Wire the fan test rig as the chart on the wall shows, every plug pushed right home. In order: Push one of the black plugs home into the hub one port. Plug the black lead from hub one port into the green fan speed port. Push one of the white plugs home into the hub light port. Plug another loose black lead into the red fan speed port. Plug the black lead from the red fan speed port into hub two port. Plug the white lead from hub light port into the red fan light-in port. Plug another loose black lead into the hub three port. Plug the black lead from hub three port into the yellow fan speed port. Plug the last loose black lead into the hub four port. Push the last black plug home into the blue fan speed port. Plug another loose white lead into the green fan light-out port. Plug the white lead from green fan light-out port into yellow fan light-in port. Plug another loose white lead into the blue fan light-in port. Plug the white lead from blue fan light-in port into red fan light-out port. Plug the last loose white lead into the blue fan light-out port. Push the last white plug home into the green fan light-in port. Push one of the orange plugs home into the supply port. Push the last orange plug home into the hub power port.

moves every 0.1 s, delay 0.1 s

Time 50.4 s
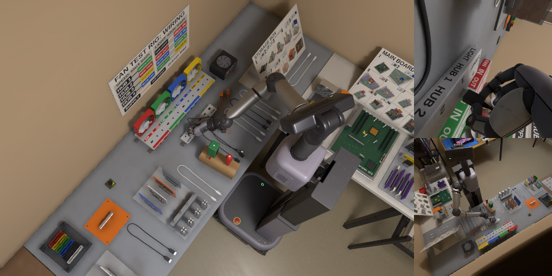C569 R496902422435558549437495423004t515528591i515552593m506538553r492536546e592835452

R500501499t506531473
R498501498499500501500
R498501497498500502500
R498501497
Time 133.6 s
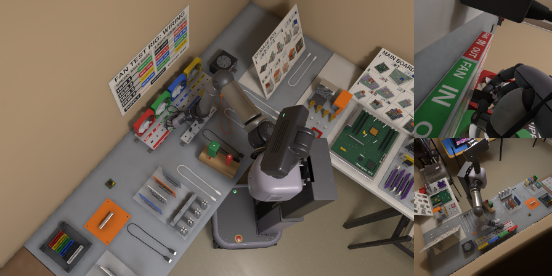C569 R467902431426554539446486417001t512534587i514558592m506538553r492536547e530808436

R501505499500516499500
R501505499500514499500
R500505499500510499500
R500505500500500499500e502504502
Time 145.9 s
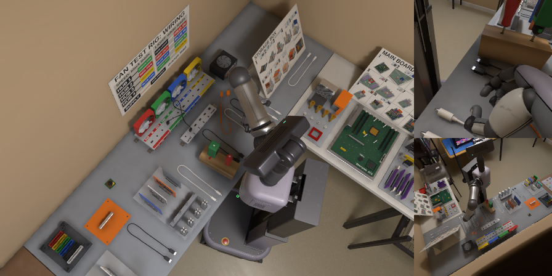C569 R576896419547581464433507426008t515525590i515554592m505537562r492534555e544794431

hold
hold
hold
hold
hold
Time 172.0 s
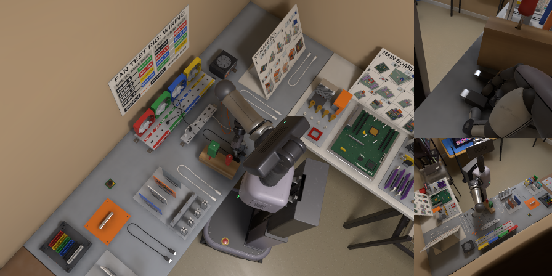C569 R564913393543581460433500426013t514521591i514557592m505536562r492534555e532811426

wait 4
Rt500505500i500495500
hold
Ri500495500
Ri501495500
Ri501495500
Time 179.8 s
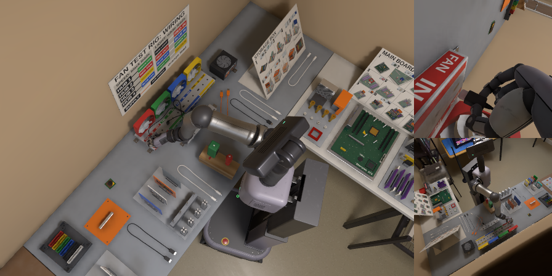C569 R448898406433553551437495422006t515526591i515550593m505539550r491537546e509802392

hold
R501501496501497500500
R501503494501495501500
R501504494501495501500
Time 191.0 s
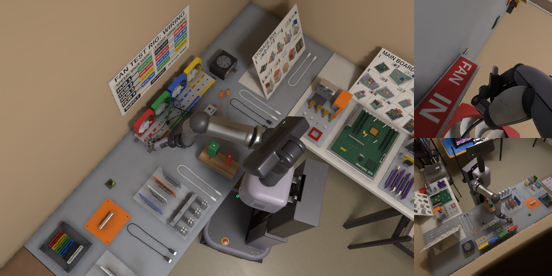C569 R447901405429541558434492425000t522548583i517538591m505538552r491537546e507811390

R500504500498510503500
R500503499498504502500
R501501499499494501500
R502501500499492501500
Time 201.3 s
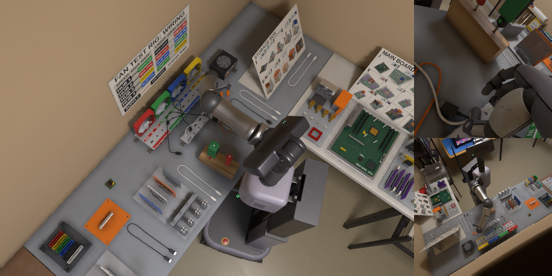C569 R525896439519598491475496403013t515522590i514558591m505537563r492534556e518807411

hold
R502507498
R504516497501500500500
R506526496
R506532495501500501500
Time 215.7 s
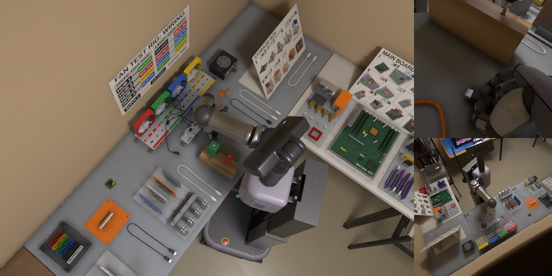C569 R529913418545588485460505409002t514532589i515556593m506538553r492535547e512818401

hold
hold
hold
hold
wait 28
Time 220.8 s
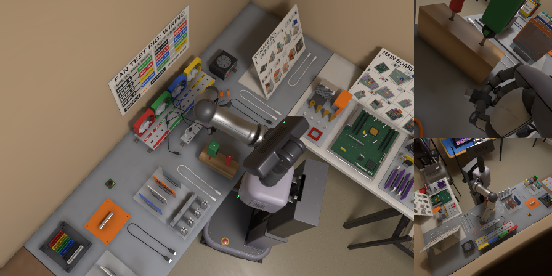C569 R525891417527596491457504410002t514533589i515556593m506538553r492536546e512794395

R458449489508504524500
R445466486509504526500
R435483484510504527500
R429492484511504527500
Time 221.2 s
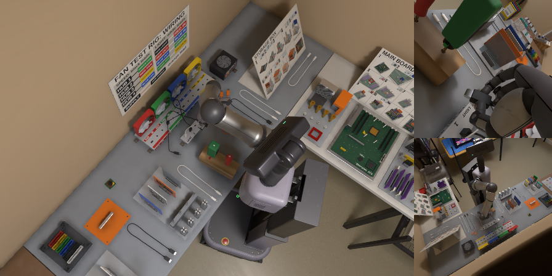C569 R512872415501600501453501412002t513533589i515556593m506538553r492536546e517776385

R427498483512505526500
R427500483512505526500e502495491
R427501483512505526500e501497497
R427502483512505527500
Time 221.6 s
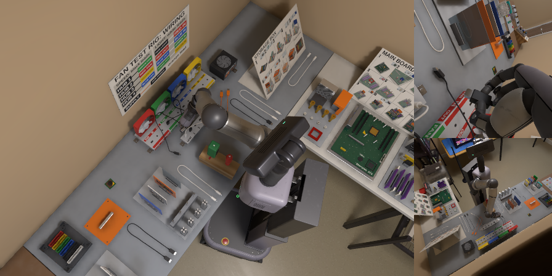C569 R486870411472595516449499414002t513533589i515556593m506538553r492536546e518773379

R429509483513506527500e492512503
R433521483513506526500e485525505
R445539486513506524500e476544505
R460555490511505521500e471562503
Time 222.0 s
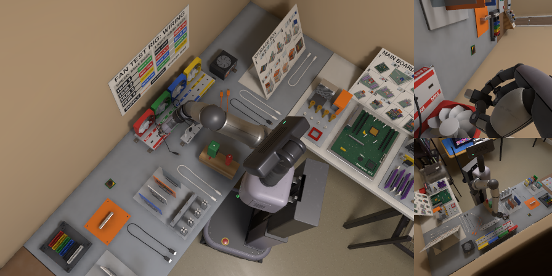C569 R464871408450581530445497416002t513533589i515556593m506538553r492536546e516776379

R475561493510504518500e474566502
R486558495508504514500
R493546497506503510500
R497534498504502507500
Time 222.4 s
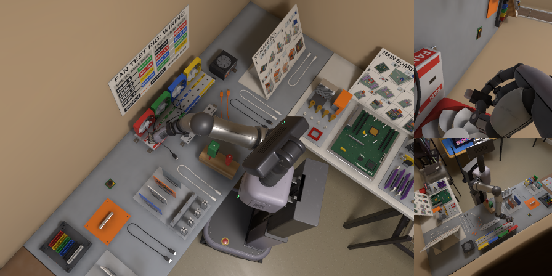C569 R449890406434562543441494419002t513533589i515556593m506538553r492536546e508795380

R499520499
hold
R500503499
hold
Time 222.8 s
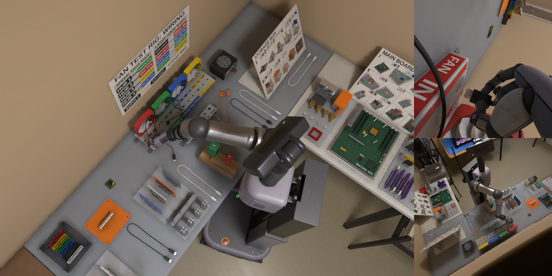C569 R448899406432556547440494420002t513533589i515556593m506538553r492536546e506805381

hold
hold
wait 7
R501501499499497497500
R501503500497494495500
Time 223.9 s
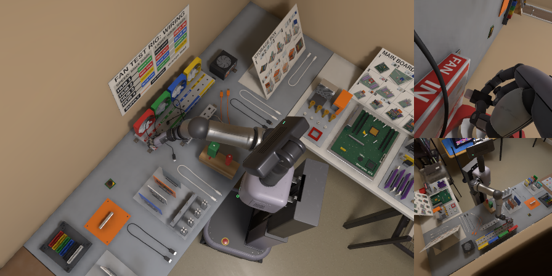C569 R448899406432556547440494420002t513533589i515556593m506538553r492536546e506805381

R501504500497494495500
R500505500
R500504499
R499502499
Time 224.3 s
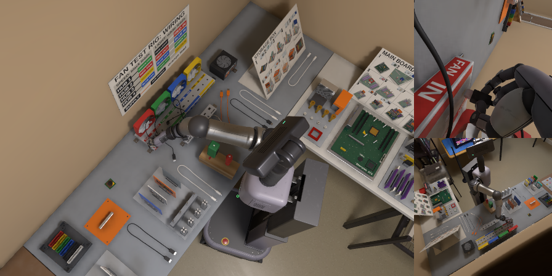C569 R448901406432561541445494417002t513533589i515556593m506538553r492536546e506806383

R499501499
R499501499
R500501499
R501501499
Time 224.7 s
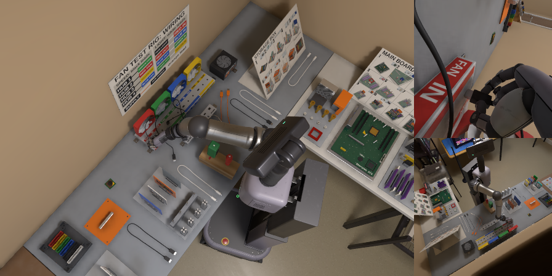C569 R448901406432561541445494417002t513533589i515556593m506538553r492536546e506807383

R501502499
hold
R501502499
hold
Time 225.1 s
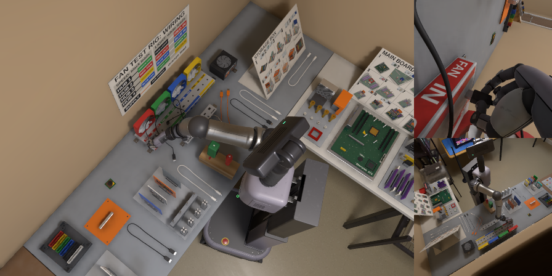C569 R448902406432561541445494417002t513533589i514557593m506538553r492536546e506807383

hold
R502502500499500501500
R504502500498500501500
R504502500498500501500
R504503500
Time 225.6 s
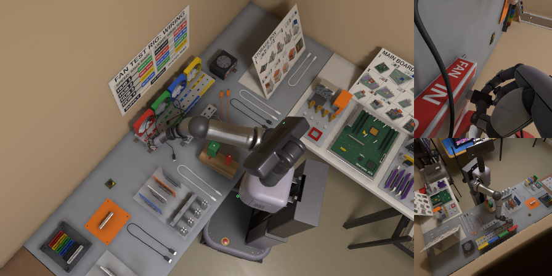C569 R448902406431561540445493417002t513533589i514557593m506538553r492536546e506807384

R503504500498498501500
R502506500497497501500t508525476i510463466
R502507500497504502500
R502507500497510501500
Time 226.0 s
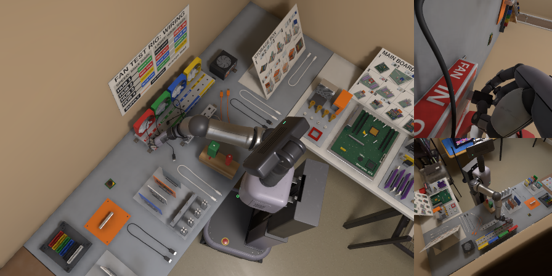C569 R449902406430560538446490416001t512534588i514557593m506538553r492536546e506809385

R502507500498504501500
R501507500498494500500
R501507501
R502507500499497499500t509525478
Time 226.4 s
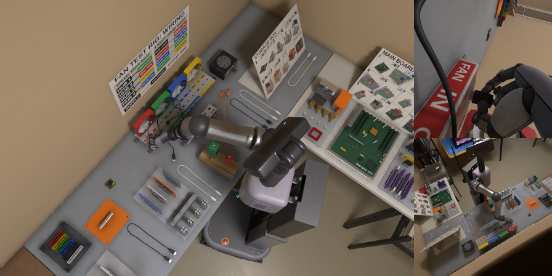C569 R449903406430560540442486420001t511534588i514558593m506538553r492536547e506810386

hold
hold
hold
hold
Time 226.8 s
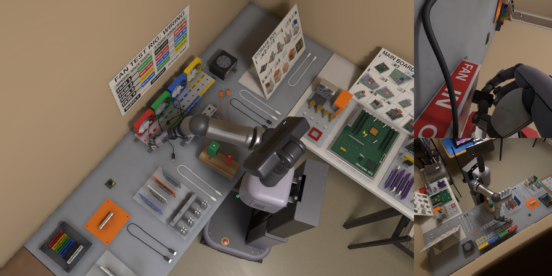C569 R449904406429560536446485417001t511534587i514558593m506538553r492536547e507811387

hold
R501502499t508523480i509465470r500500501
R501500499t506514490i506471481m500499503r500499503
Rt504498501i502488495m500499507r500497506
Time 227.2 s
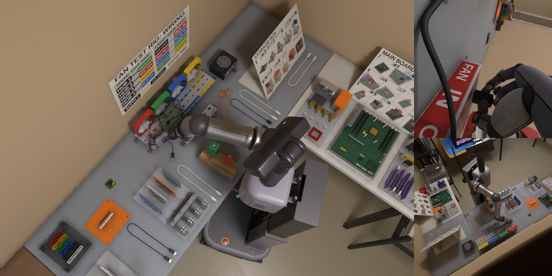C569 R449904406429560536446485417001t511534588i514558593m506538553r492536547e507811387

R501499499500501499500t503489504i500498498m500500507r500499505
R500495499500501494500t503489503i500500498m500500505r500499506
R499490498499501488500t502490502m500500504r500500506
R498486497498501484500t500496500r500500505
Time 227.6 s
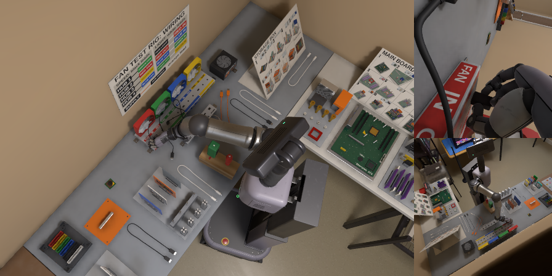C569 R449904405430561536445485418006t514528590i514556592m506537559r492534552e507810386

R497486496498502482500t499500499r500500504
R497488497498502481500
R497490498498502482500r500500501
R498493499499502487500r500500499
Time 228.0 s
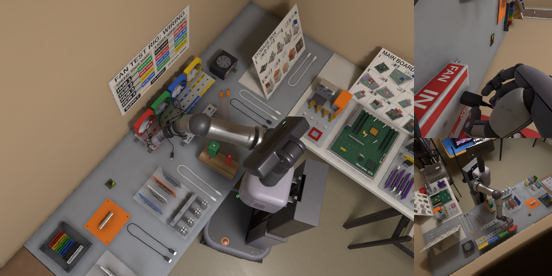C569 R448900405444575535442494419012t514522590i515556591m506537562r492534558e507801383

Rr500500498
R500498499500500497500r500500498
Rt500504500i500496500r500500498
hold
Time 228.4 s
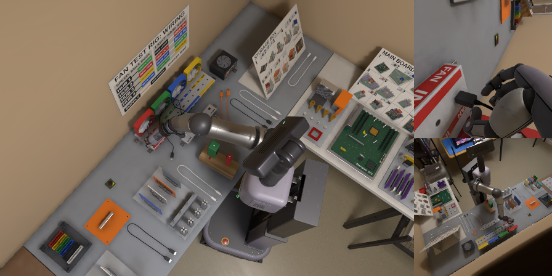C569 R448899405454582535440500420011t514523590i515556591m506537562r492534557e507798382

Rt500504500i500496500
Ri500495500
Rt500502500
Ri500496500
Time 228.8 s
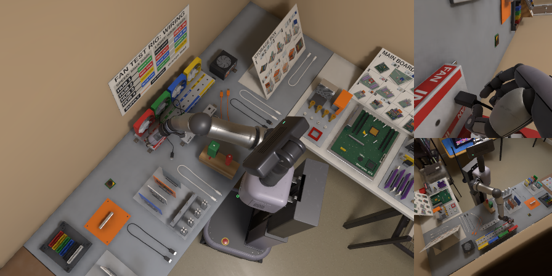C569 R448899405454582534440500420005t514527590i515551591m506537562r492534555e507798382

Rt500502500i500497500
Rt500503500
Rt500503500i500499500
Rt500501499i500498499
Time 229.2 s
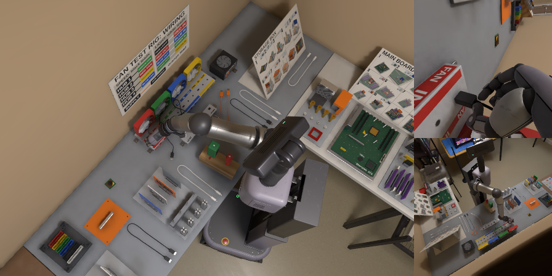C569 R448899405454582534440500420000t514529590i515547592m506537562r492534555e507798382

Rt501503498i501495498m500500498r500500499
R501501499t501506497i501493497m500500497r500500497
R501503499499500501500t501507497i501493497
R501506500498500501500m500500497
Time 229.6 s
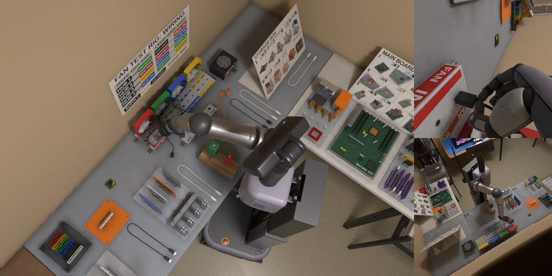C569 R448899405454582534440500420000t515531590i516545591m506537561r492534554e507798382

R502508500498500501500r500500498
R501509500498500501500t501506498m500500497r500500498
R502511500498500501500t501505498i501495497r500500498
R501513501498500501500i501495498m500500497r500500498
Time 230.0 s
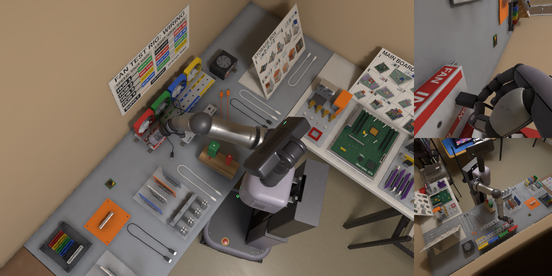C569 R448899404452581533441497420000t514531590i516545591m506537558r492534551e507800384

R501515501i501494498r500500498
Rt501507497i501493497m500500498r500500498
R502514500i501493498m500500498r500501498
R501510500502500497500t502504499i501496499m500500501r500500501
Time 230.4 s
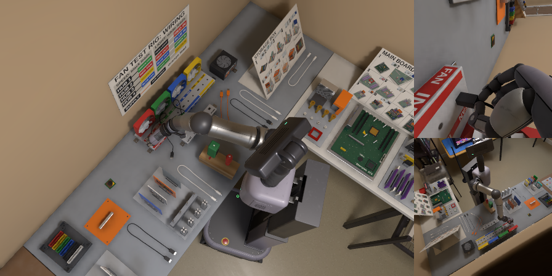C569 R448900404450581531441494420000t514531589i516546590m506537555r492534549e507801385

R501505500504501495500t501499501i500503501m500500505r500500504
R501500500t501495502i499507502r500500506
R501496499503500497500t501494502i499508502m499500505r500499505
Rt500493502i498508503m499500506r500500504
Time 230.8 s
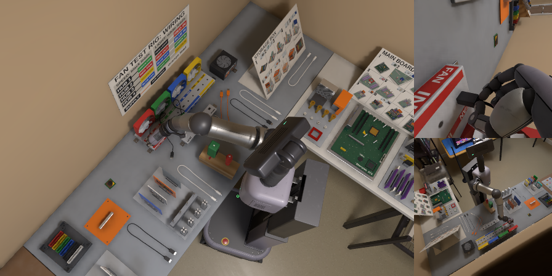C569 R448900405453582534440499420000t514531589i516547589m506537558r492534552e507800383

R500496499t501495501i499506502m499500506r500500502
Rt500499500i499501500
Ri500499500
Rt500501500m500501501
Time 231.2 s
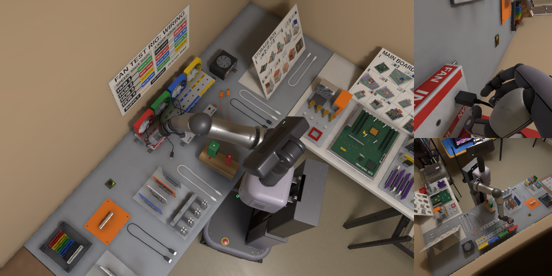C569 R448899405454582535440500420009t515524591i514555592m505536564r492534556e507798382

hold
R503494498500501500500
R508485494499501499500m501501500
R513474491497505496500t500498500i500501499
R515466490492511490500m500500499
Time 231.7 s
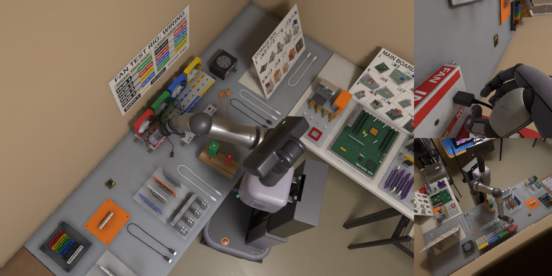C569 R449897404454582535440500420008t515525591i515554592m505537564r492534556e508796382

R516466492487517485500t500497500i500503500m500499499
R514471496483521481500
R514480500479524480500m500500499
R516487503477525481500
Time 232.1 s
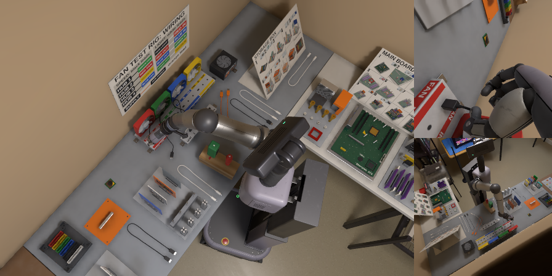C569 R454887401472591529428500431011t515523591i515556592m505537563r492534556e512784381

R520492503476526483500
R523495504475526484500
R526498504473526486500
R527499504472525488500
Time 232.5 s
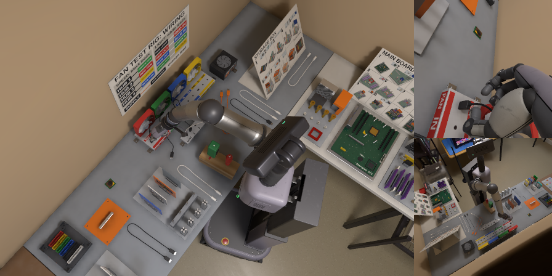C569 R461884401496600507411500455012t515522591i515557592m505537562r492534556e516779387

R527504503471525490500
R526510502471525492500
R523520499472524494500
R518530496474523497500
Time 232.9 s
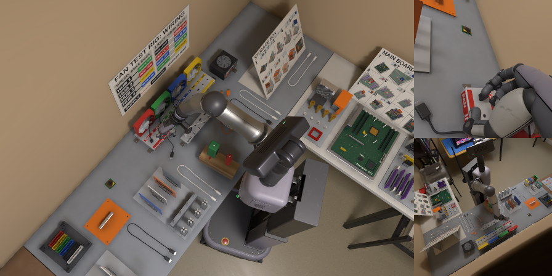C569 R470885401504596474402500483012t515522591i515557592m505537562r492534556e519780396

R513536494478519499500
R509536493483515500500
R505528494488510500500
R503516496
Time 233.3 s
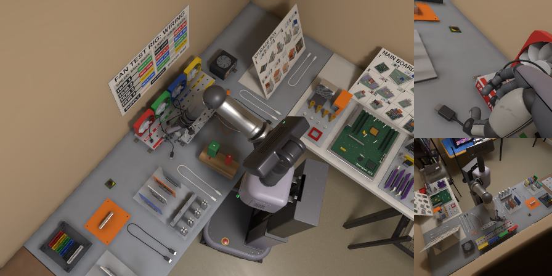C569 R475896399497586448400500506012t515522591i515557592m505537562r492534556e520790407

hold
hold
R501500499
hold
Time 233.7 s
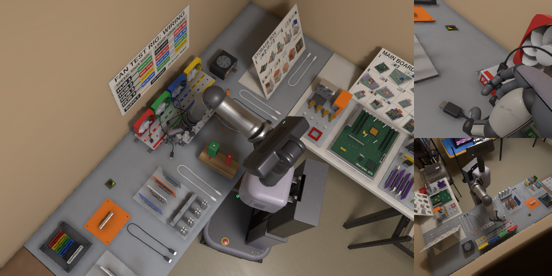C569 R475900398494582444401500511012t515522591i515557592m505537562r492534556e519795409

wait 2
R500506494
R499513488
R499522483501501500500
R498526480
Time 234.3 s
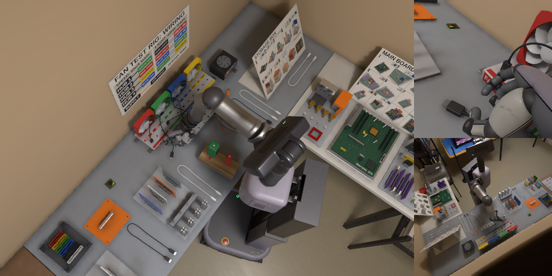C569 R475902396494582444401500511012t515522591i515557592m505537562r492534556e519796409

R499526482
R499523485
R500517490
R500512493
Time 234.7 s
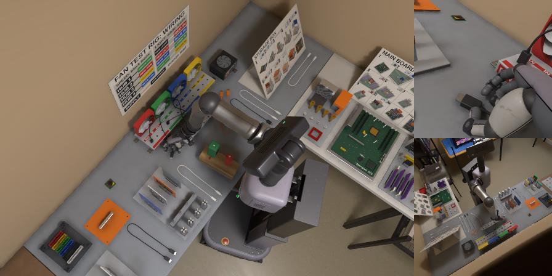C569 R474911391494583444401500511012t515522591i515557592m505537562r492534556e516804407

hold
hold
hold
Rt500504500i500496500
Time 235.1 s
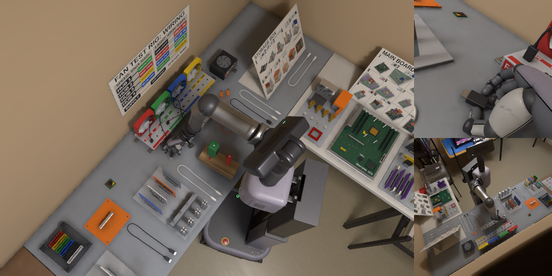C569 R474913390494583444401500512012t515522591i515557592m505537562r492534556e515807407

Rt500505500i500495500
Ri501495500
Ri501495500
Rt500497500i500499500
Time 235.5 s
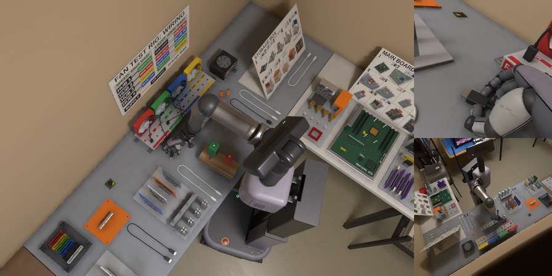C569 R474913390494583444401500512006t515526591i515553592m505537562r492534556e515807407

Rt501511494i502487492m500500499r500500499
Rt503525484i505476481m500500497r500500497
Rt505532475i508472473
Rm500500497
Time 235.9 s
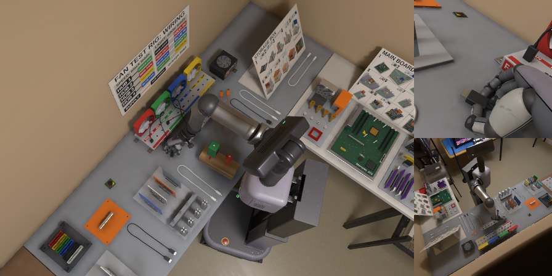C569 R474913390494583444401500512005t515526590i515551592m505537561r492534554e515807407

Rt505531473i508471472m500500497r500500498
Ri508470471r500500498
Rm500500497r500500498
R500500499
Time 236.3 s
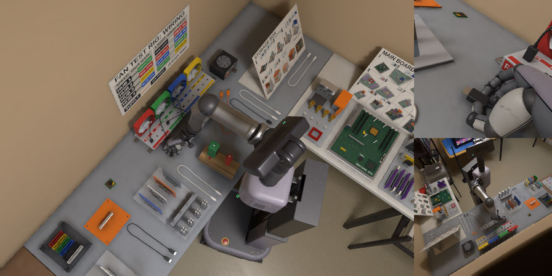C569 R474913390494583444401500512003t516529590i515553592m505537557r492534551e515807407

Rt504528474i508468470m500500498r500500498
R500501499m500500498r500500498
hold
hold
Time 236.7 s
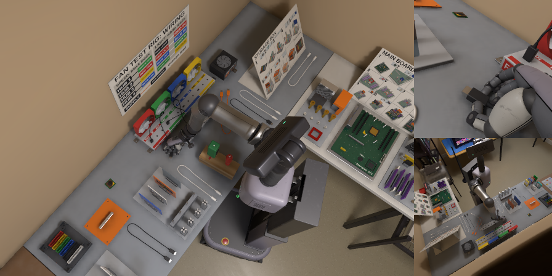C569 R474913390493583444401500512003t516530590i515553592m505537555r492534549e515807407

R500501499m500501498r500501499
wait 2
R501489500504498500500
R501475501508496500500r500501499
R502456502513492500500
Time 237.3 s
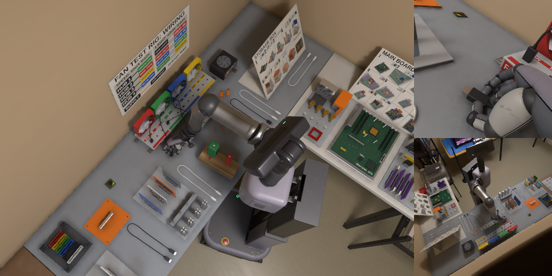C569 R474912390494584446401500511003t516530590i515554592m505538552r492535548e515806407

R503441503517489500500
R505430505522486501500
R507425508525485502500
R511433514528483504500
